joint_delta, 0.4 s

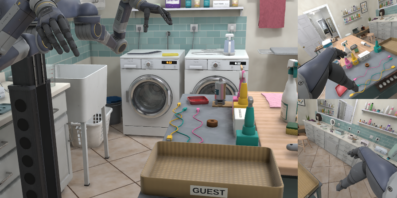R joints 93 80 -43 117 50 -99 71, 393 -499 402, 51 -6 -86, 36 -89 28, 96, tips 15 -12 123, 21 106 124, 4 106 125, -13 107 122, -28 104 102. L joints 83 74 -32 119 93 -90 31, 393 291 406, 29 -36 -89, -95 3 -32, 96, tips 15 12 123, 21 -106 124, 4 -106 125, -13 -107 122, -28 -104 102. Torso joints 636. Base. Camera 850 -1310 517, -29 92 -27, 96 29 -2

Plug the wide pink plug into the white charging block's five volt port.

R496499493494494504500500 L493504494499493503505500 B521490504
